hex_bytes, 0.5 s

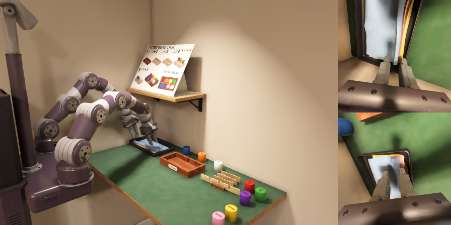R -98 529 1404, 23 95 23, -73 32 -60, 24. L -225 527 1541, 25 95 20, -73 32 -60, 23. Base. Camera 613, 0 24 97, 100 0 0

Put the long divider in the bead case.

ABFA2961865A8297FABEA860A0C6AE62F8428D8B5C800800800
